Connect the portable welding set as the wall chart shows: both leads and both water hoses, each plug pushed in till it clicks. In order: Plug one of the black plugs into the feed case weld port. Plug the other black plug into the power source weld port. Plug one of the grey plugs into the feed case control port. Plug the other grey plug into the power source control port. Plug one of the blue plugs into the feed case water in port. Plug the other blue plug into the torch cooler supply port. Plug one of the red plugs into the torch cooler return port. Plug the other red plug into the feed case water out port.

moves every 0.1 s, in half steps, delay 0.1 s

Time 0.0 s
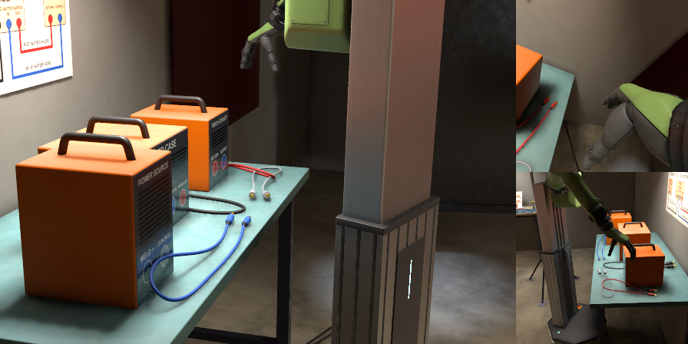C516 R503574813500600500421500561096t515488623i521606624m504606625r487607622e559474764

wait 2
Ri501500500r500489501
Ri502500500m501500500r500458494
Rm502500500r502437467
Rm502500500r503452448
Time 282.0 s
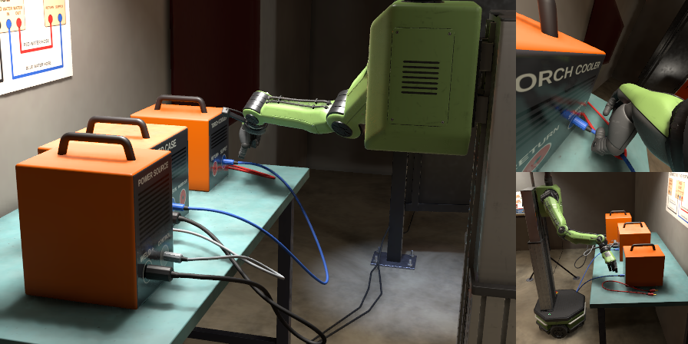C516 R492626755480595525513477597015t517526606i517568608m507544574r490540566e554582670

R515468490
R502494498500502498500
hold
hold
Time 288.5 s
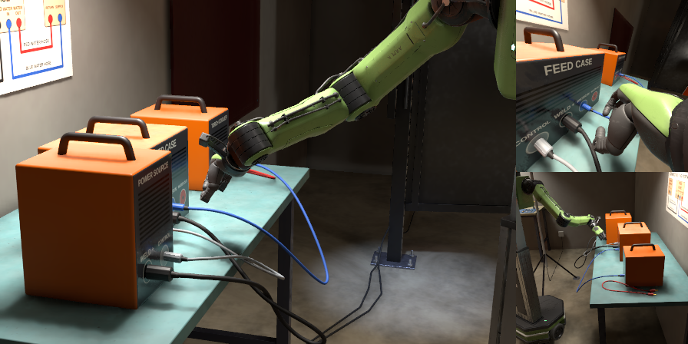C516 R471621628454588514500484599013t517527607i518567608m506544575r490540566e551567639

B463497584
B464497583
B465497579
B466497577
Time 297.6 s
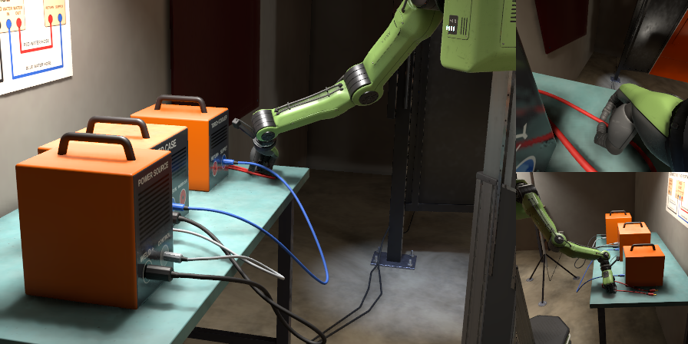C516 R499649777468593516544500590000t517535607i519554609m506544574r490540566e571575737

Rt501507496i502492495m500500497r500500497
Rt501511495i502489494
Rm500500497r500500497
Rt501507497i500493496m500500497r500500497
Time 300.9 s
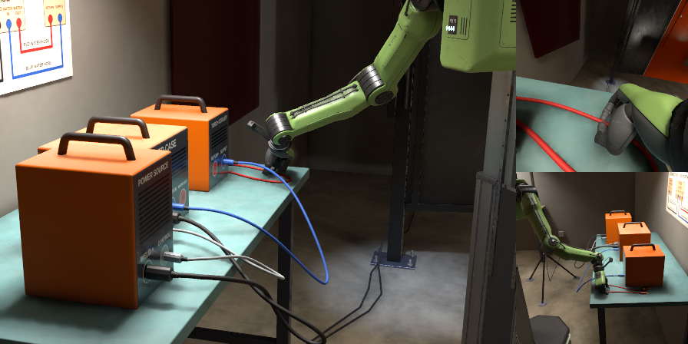C516 R514649777468592523548495588000t517536606i519553608m507545562r490543556e584576743

R556500499505502503500
R555500501505500503500
R557502502m500500501
R557502502503500504500
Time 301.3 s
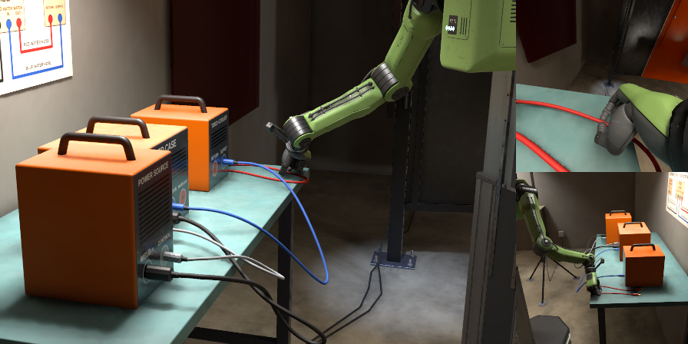C516 R524649777466590527548492587000t517535606i519553609m507545562r490544555e591574747

R555502503503500504500
R546502503t501510495i502490493r500500501
R535502502502500501500t501512494i502488492
R520502501t502514493i503487491
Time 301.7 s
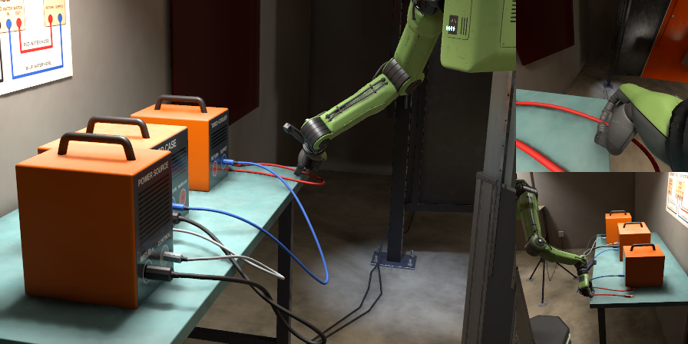C516 R535649778464589528548492587000t518536606i520553608m507545563r490544556e600570752

R506500501500500500500t502516492i503485490
Rt502517490i503484488
Rt502519489i504482487
Ri504483487
Rt502514493i503489491m500500502r500499502
Rt500502498i500502497m500499506r500499505
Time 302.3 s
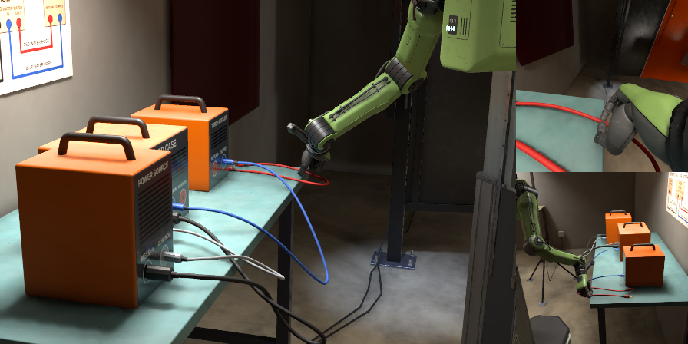C516 R536649778464589528549492587000t517536606i519553608m507545563r490544556e602570753

Rt500493500i499513499m500498509r500497507
Rt500489502i498514500m500499505r500499506
Rt500489503i499512501m500500502r500499505
Rt499491502i499504500m500500504r500499503
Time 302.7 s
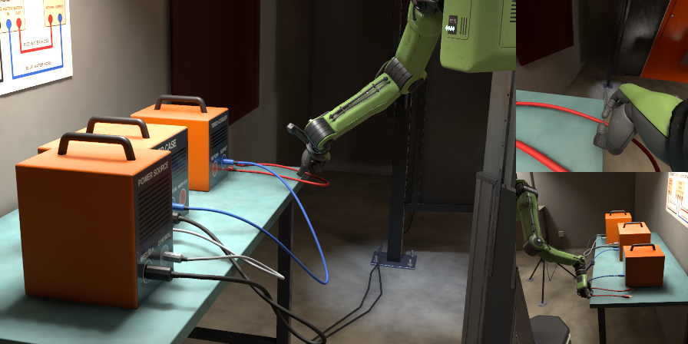C516 R536649778464589528549492587010t518530605i517566607m507543571r490541564e602570753

hold
Ri500499500
Rt498496501
hold
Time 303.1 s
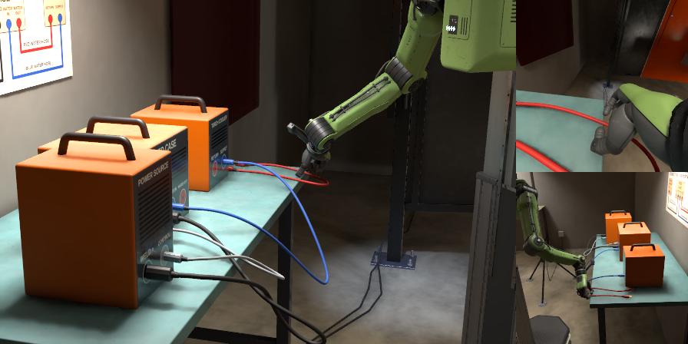C516 R536649778464589528549492587015t518525605i517568608m507543574r490540566e602570753

Rt498497501
hold
R499498502
R496482503504498502500t497498501
R489460504507492504500
R470450503505482507500t500501501
R448454501504474506500t501503500
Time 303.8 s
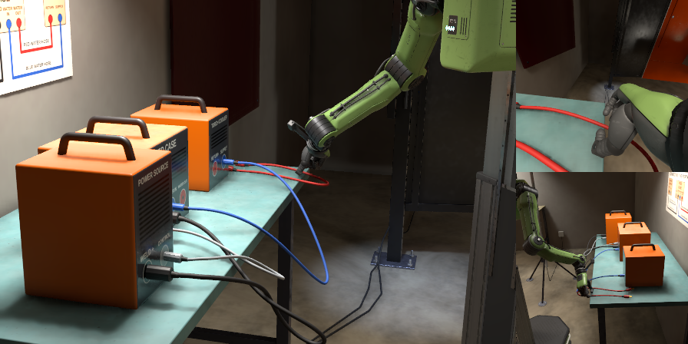C516 R535645778462588529547491588017t516523606i517568608m507543574r490540566e602567755

R431468499499470506500
R423482497496466504500t501502500
R420492500494466504500
R418494503496468503500
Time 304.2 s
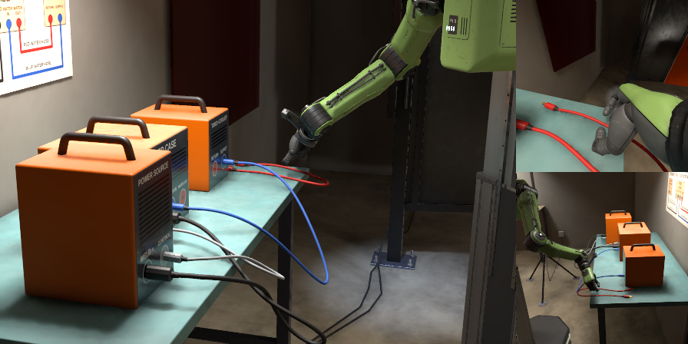C516 R522638777453586519527493596014t517526606i517568608m507543574r490540566e598561760

R418498508496472503500
R416500511498476504500
R417506514498480504500
R419510515496486503500
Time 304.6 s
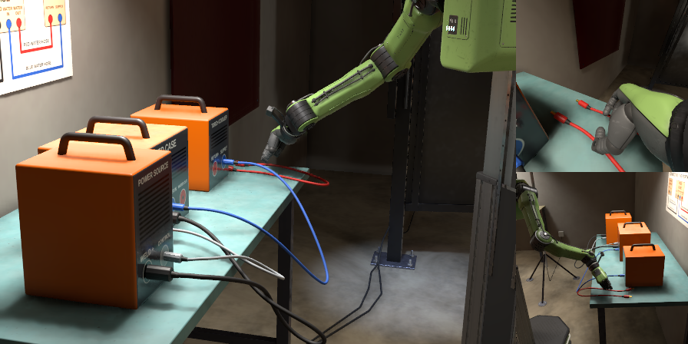C516 R502638779449586506505496600014t517526607i517568608m507543574r490540566e589564756

R434512512497492501500
R453512505497496501500
R477508502
hold
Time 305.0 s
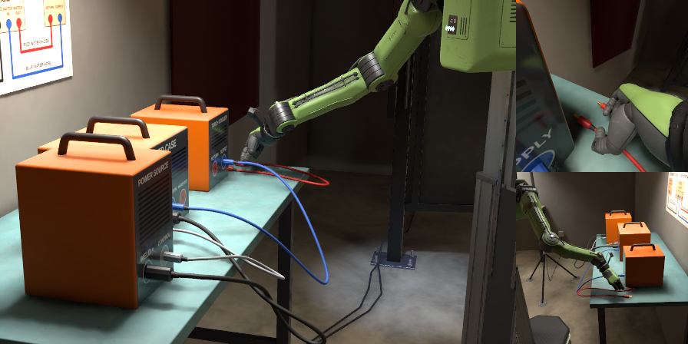C516 R490641781448585501499498600014t517526607i517568608m507543574r490540566e582569750

hold
hold
R490512502499500497500
R479528503497500496500
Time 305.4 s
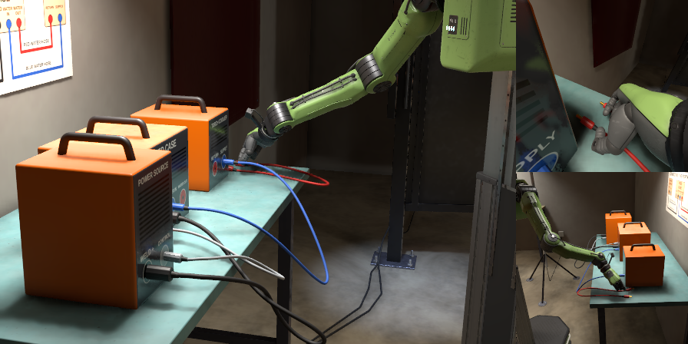C516 R489641781448585501499499600014t517526607i517568608m507543574r490540566e581569749

R479538501496502496500
R487536498496502496500
R496522498497500496500
hold
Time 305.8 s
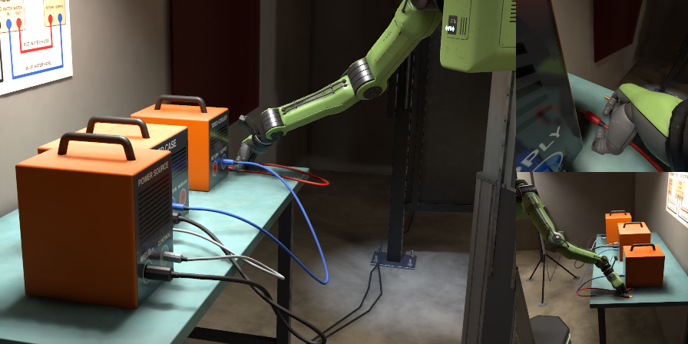C516 R485648781451587498500502600014t517526607i517568608m507543574r490540566e574573742

hold
R500500500
hold
hold
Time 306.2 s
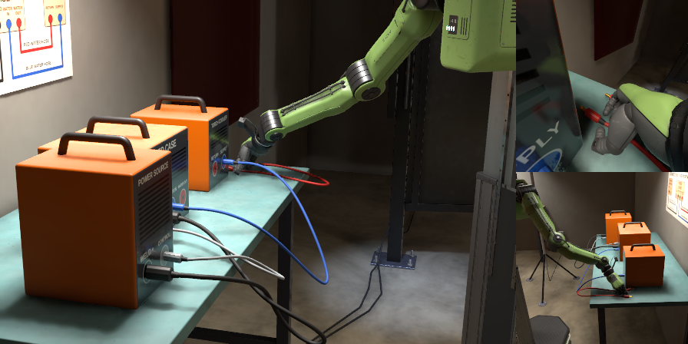C516 R485649781451587498500502600014t517526607i517568608m507543574r490540566e573573741

hold
R500502500
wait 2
Rt500503500i500496501
Rt500504500
Ri500495500
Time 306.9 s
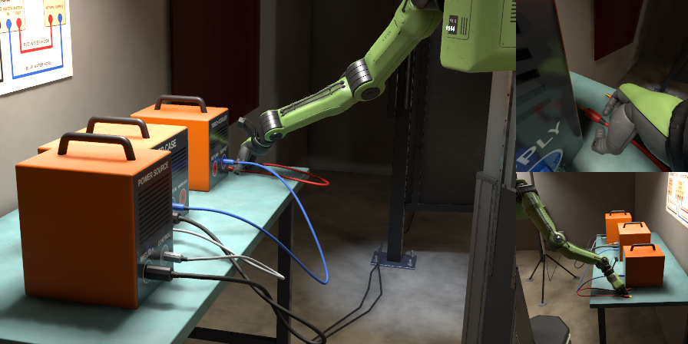C516 R485649781451587498500502600013t517527607i517567608m507543574r490540566e573573741

Rt501503500i501495500
R501502498t500502500i500495500
Rt500502499i500495500
Rt500503499i501495500
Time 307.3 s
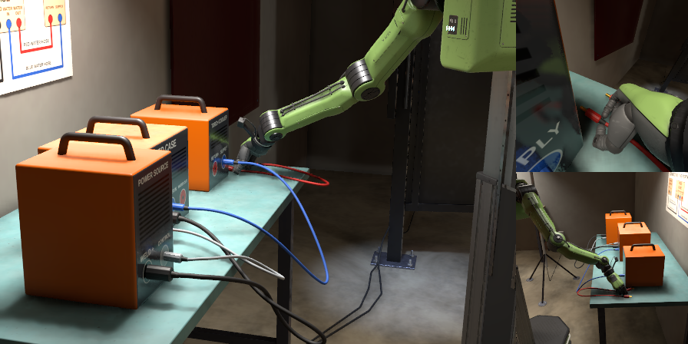C516 R485649781451587498500502600005t518531607i518560608m507543574r490540566e573573741

Rt500503500i501495500
Rt500503500i500495500
Rt500501499i500498499
Rt501507496i501494496m500500497r500501498
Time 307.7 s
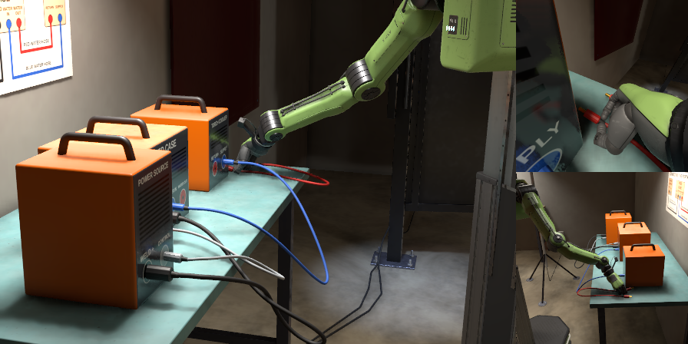C516 R485649781451587498500502600000t517534607i519555608m507543574r490540566e573573741

Rt501512494i502489493r500500497
Rt501512494i502488493m500500497r500500497
Rt501508497i501492496m500500497r500500497
Rt501505498i499494497m500500497r500500497
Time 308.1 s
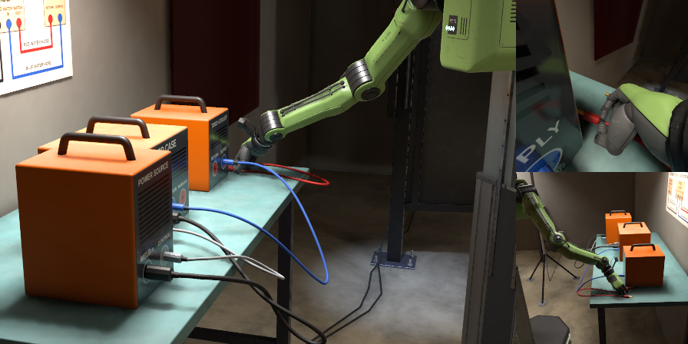C516 R485649781451587498500502600000t518535606i521554608m507543571r490540563e573573741

Rm500500497r500500497
Rm500500497r500500497
Rt501506498i500494497m500500497r500501497
R509488500504504497500
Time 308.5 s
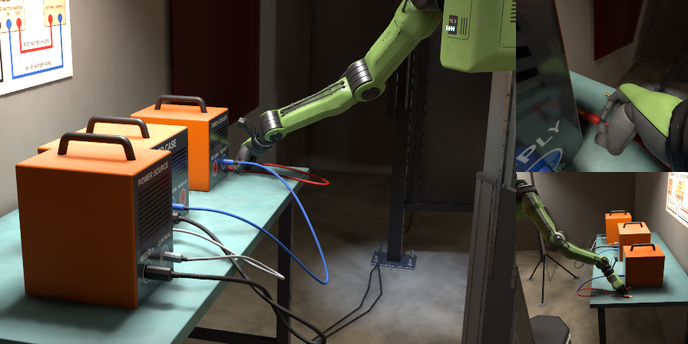C516 R485649781451587498500502600000t517535606i520554608m507544567r490540559e573573741

R521474499508508493500t501506497m500500497r500501498
R530458495512510490500t501506497r500501498
R537448485513512488500t501507497i501493496m500501498
R541444471513510491500t501508496i501492495r500501499
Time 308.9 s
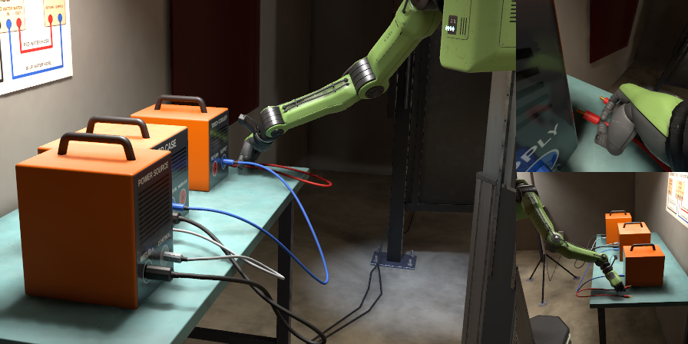C516 R489644780455589504504498600000t517535606i519554608m507544564r490542556e577572745

R540444460511508492500t502509496i502491495m500501499
R533452447506506496500t502511495i502490494
R522460437t502512494i501489493
R511474429495506502500t502514492i499488492
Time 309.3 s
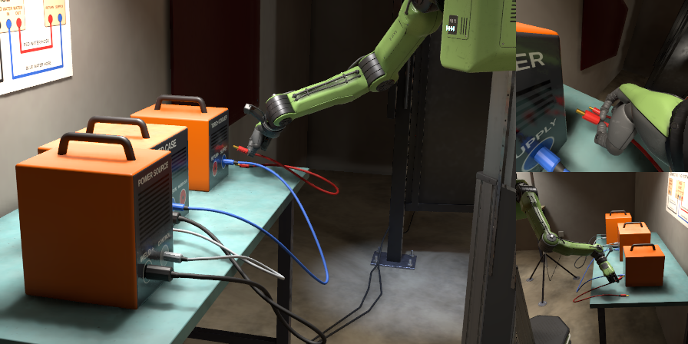C516 R497633773460591514510490599000t517535606i522553608m507545563r490543556e583568751

R498484423489510504500
R488494422484510505500t502512494i501489493
R480498425482510504500t502511495i501490494
R476506423480512504500t502507497i501493496
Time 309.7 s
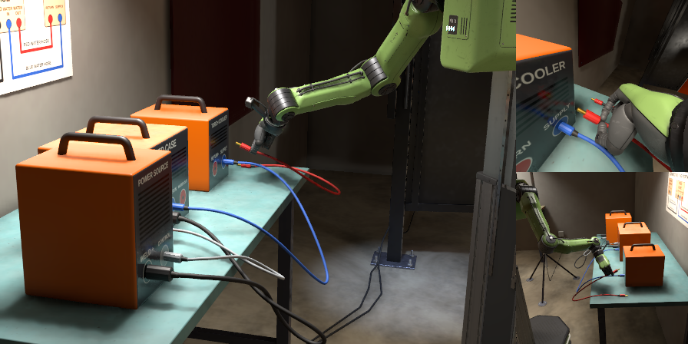C516 R498629758459590510516496599000t516536606i519554608m507545563r490543555e583572748

R475514425479510501500t502506497
R475524429479510496500i501493496
R478530433481508493500
R482530446484506492500
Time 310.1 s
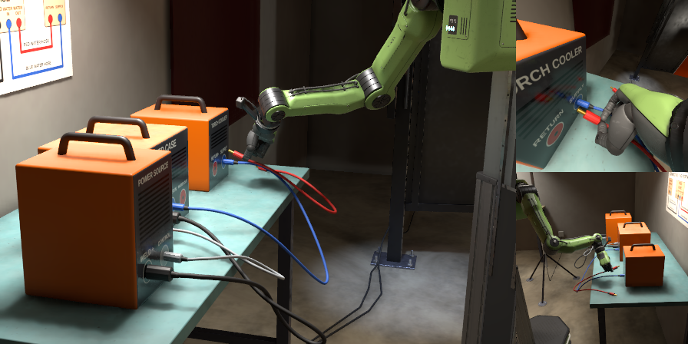C516 R493632742458591501524510597000t516535607i519554608m507545562r490543555e578579736

R488526461488502492500
R495516479
hold
hold
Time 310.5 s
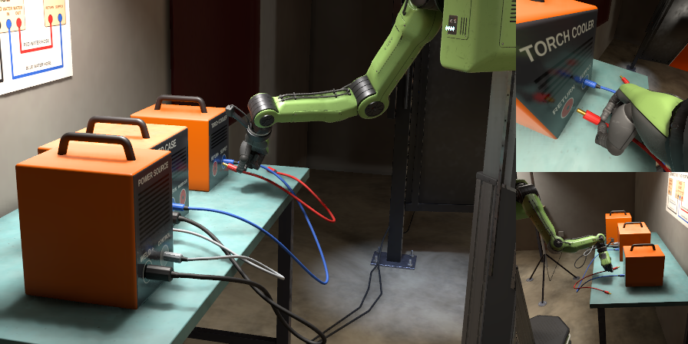C516 R490637733463593494527517595000t516535606i519554608m507545562r490543555e573582728

hold
R493510501497506496500
R482520504496512494500
R478520504495514493500
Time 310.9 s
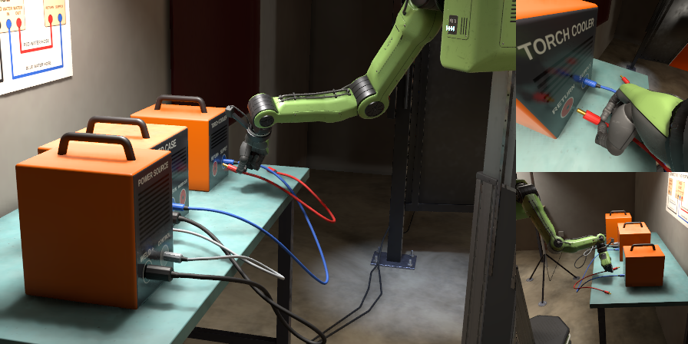C516 R489638734464593494530517594000t516535606i519554608m507545562r490543555e570582726

R478516504496512496500
R486508502496508498500
hold
R502500501
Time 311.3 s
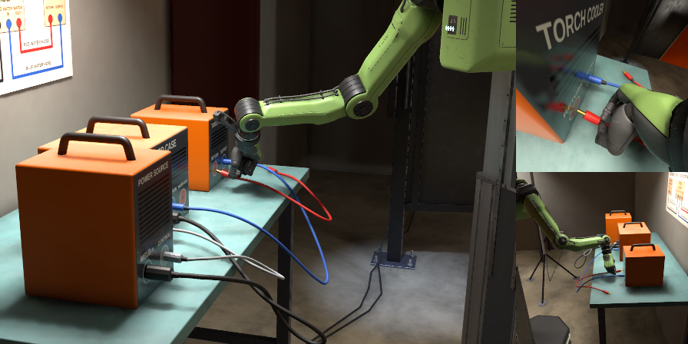C516 R486641734467594494537519591000t516535607i519554608m507545562r490543555e565581722

hold
hold
hold
R499494502501500498500
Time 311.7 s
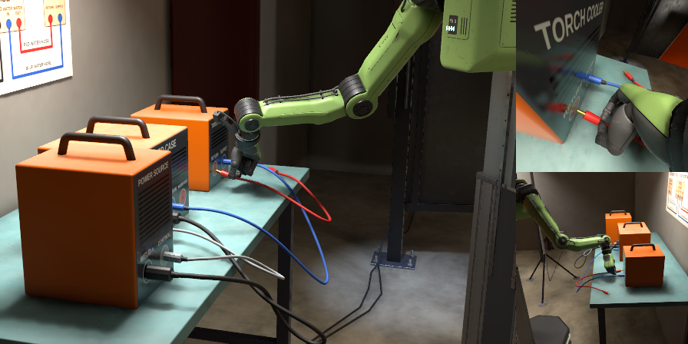C516 R486642735466594494537519591000t516535607i519554608m507545562r490543555e565581722

R500492504
R496492503
R495496502
R492496503
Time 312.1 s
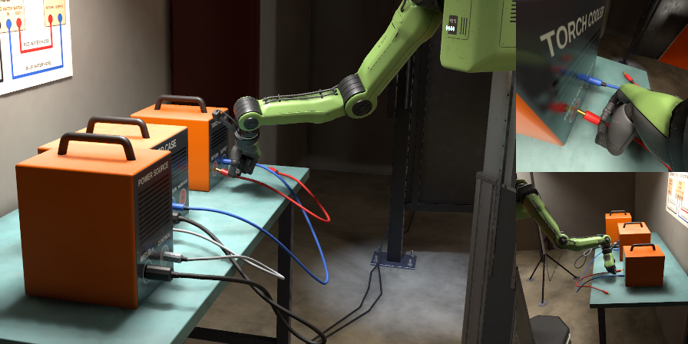C516 R485641735467594495537518591000t516535607i519554608m507545562r490543555e565581723

R492498503
R495498502
Rt502508497
Rt503509496i502492495
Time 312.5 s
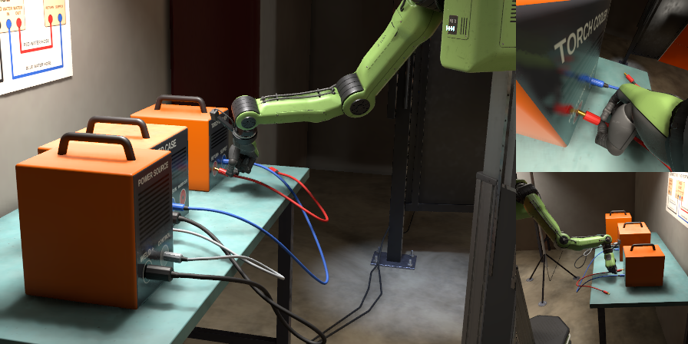C516 R484640736467594495537518591000t516535607i519554608m507545562r490543555e564580722

Rt503510495i502490494
Rt503511494i502489493
Rt503513493i501488492
Rt503514493i501487492
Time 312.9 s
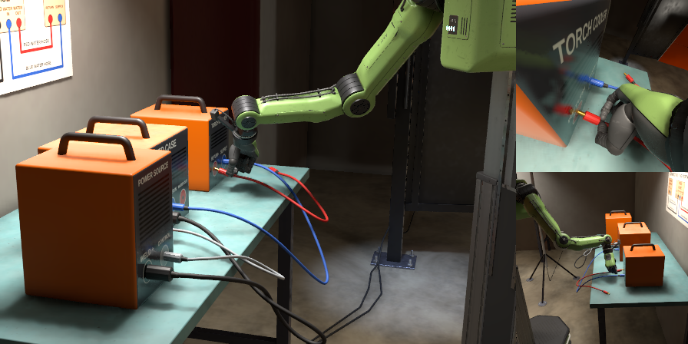C516 R484640736467594495537518591000t516535607i521553608m507545562r490543555e564580722

hold
Rt503514492
hold
R497496501
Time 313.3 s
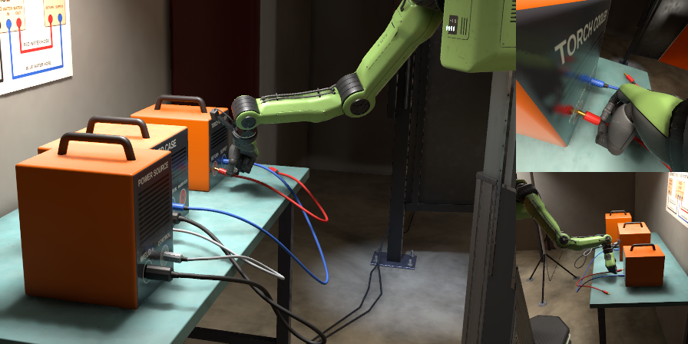C516 R484640736467594495537518591000t516536607i519553609m507545562r490543555e564580722

R497492501502498501500
R497488501502496501500
R496486500502494501500
R496484500
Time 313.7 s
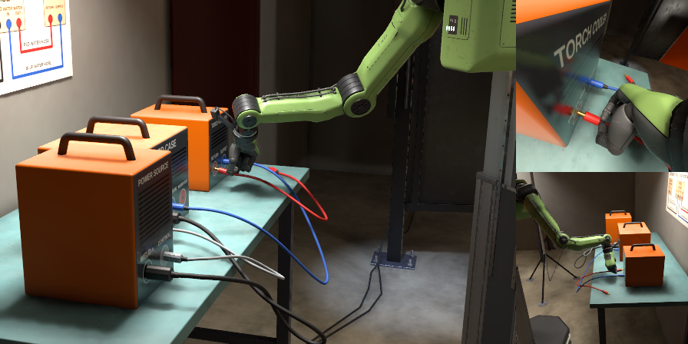C516 R484639736467594495536517592000t516536607i519553609m507545562r490543555e564580723

R496486500503496499500
R493490501
R488492501500498500500
R487494500
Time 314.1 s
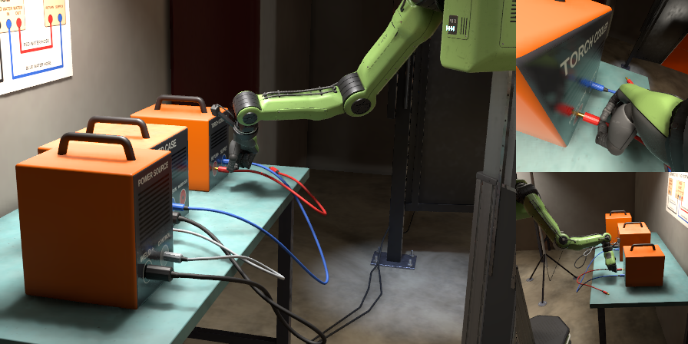C516 R484637736468595495533516593000t516535607i519554609m507545562r490543555e564580724

R486496502
R490498502499500502500
hold
hold
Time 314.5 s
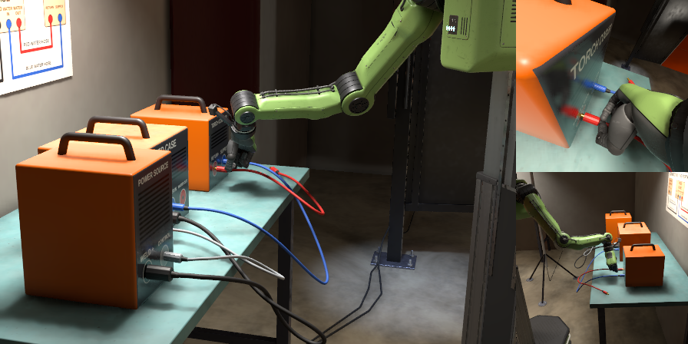C516 R483637736468595494533516593000t515536607i519554609m507545562r490543555e563579723

hold
hold
R487496500
R482494500
R478494500
